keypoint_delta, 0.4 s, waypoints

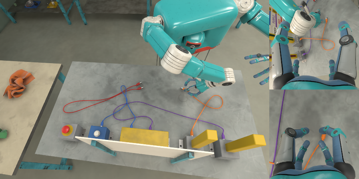R 258 780 424, -59 79 17, 73 44 52, 36, tips 0 -24 123, 25 0 123, 0 25 123, -25 0 123. L 509 590 410, -80 59 -8, -7 3 100, 126, tips 0 73 123, 73 0 123, 0 -73 123, -73 0 123. Base. Camera 860, -6 87 48, 100 7 0

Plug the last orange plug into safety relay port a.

R496530524505501538524504523t500500500i500500500m500500500r500500500 L500500500500500500500500500 B500500500
